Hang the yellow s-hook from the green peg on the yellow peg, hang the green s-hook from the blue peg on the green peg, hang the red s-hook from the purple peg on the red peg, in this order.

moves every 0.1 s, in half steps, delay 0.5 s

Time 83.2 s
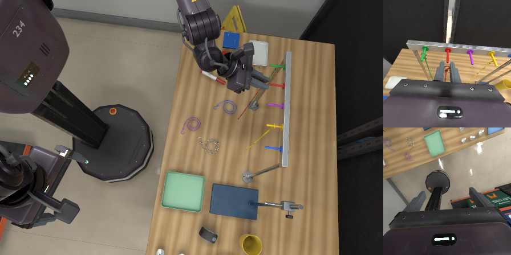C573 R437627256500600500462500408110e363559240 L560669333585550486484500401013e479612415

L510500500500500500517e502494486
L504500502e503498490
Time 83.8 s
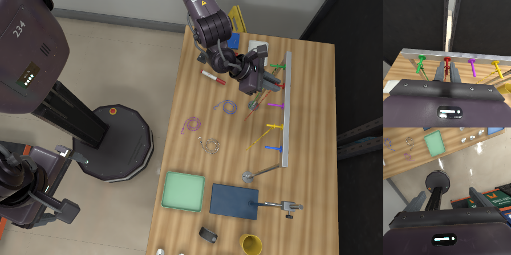C573 R437628256500600500462500407110e363560240 L567669332585550486484500401013e480612412

hold
hold
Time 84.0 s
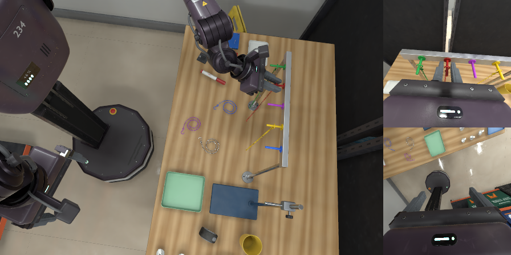C573 R437628256500600500462500407110e362560240 L568669332585550486484500401024e481612411

hold
L485494503
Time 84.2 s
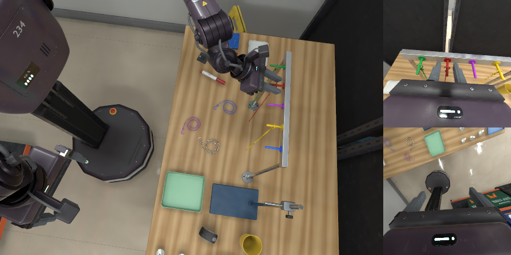C573 R437627256500600500462500408110e362560240 L568670332585550486484500401030e481612411

L471488504
L453478507
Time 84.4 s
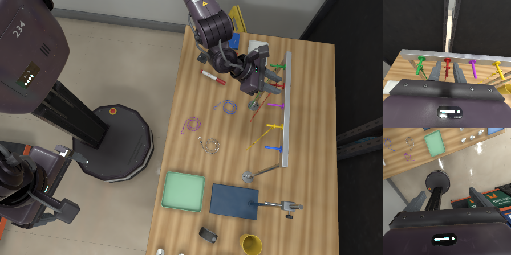C573 R437628256500600500462500407110e363560240 L568670332585550486484500401030e481612411

L438472510500500500540
L427466511e489488523
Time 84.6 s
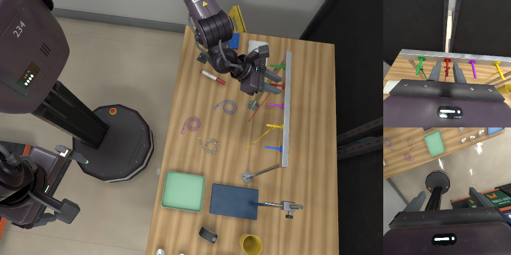C573 R437628256500600500462500408110e363560240 L568670331585550486484500401030e481612411

L421466510e490484517
L423468509
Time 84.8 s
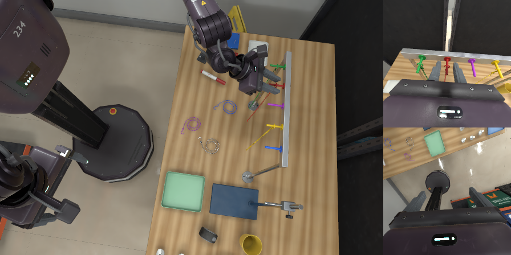C573 R438628256500600500462500408110e363560240 L566669332585550486484500401030e480612412

L433472509
L450478506
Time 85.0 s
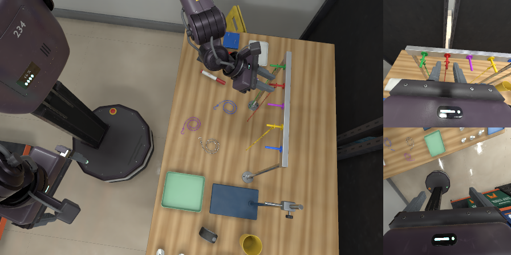C573 R438628256500600500462500407110e362560240 L560666332585550486484500401030e480611414

L468486504
L482492503
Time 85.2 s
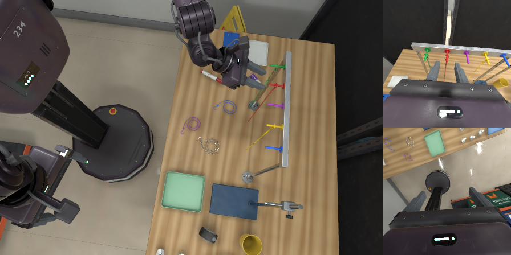C573 R437627256500600500462500407110e362560240 L552663334585550486484500401044e478610418

hold
hold
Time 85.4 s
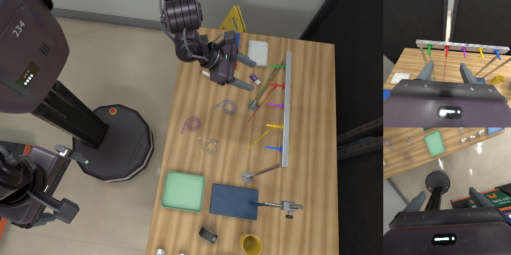C573 R437627256500600500462500408110e363559240 L544659335585550486483500401070e477609420

hold
hold
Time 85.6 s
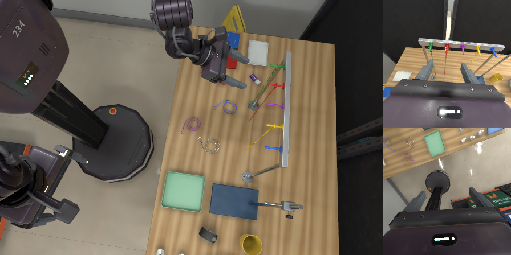C573 R437627256500600500462500408110e363559240 L539657336585550486484500401070e477608420

hold
hold
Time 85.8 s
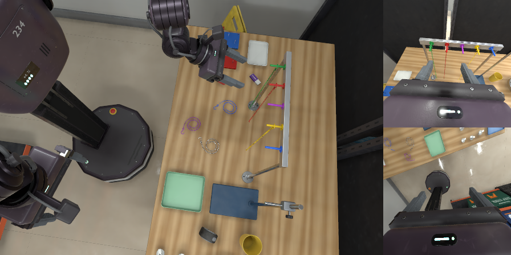C573 R437628256500600500462500408110e363559240 L538657336585550486484500401070e477608420

hold
hold
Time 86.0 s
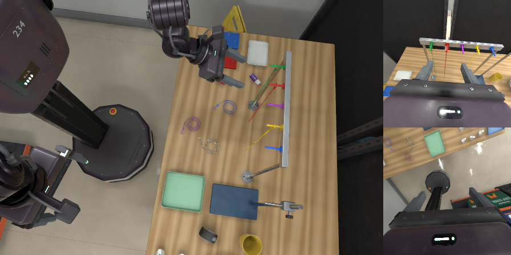C573 R437628256500600500462500408110e363559240 L538657336585550486484500401070e477608420

hold
hold
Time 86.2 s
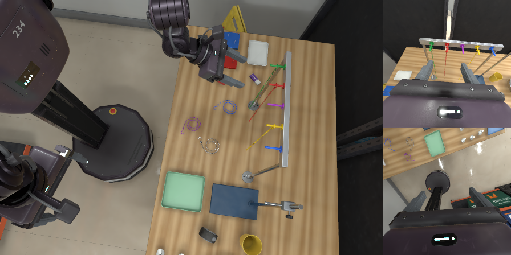C573 R437628256500600500462500408110e363560240 L538657336585550486484500401070e477608420

hold
hold
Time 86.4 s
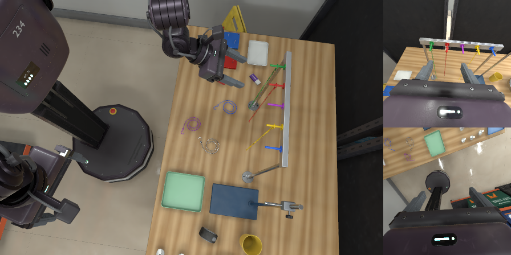C573 R437627256500600500462500407110e363560240 L538657336585550486484500401070e477608420

hold
hold
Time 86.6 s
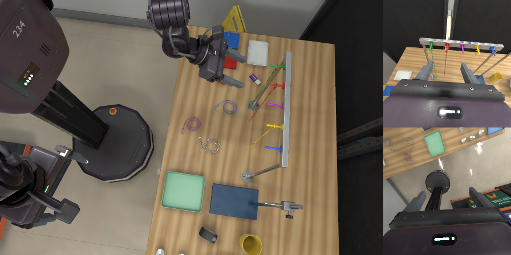C573 R437627256500600500462500407110e363560240 L538657336585550486484500401070e477608420

done
